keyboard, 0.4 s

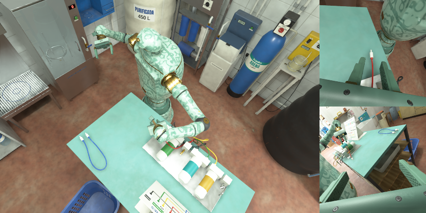R -329 969 1020, 24 31 -92, -95 29 -15, 110. L 60 1023 500, -15 70 70, 93 -14 34, 33. Base. Camera 1186, 8 85 52, 100 -9 0

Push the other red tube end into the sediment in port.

L> f19 w12 k1 q3 j1
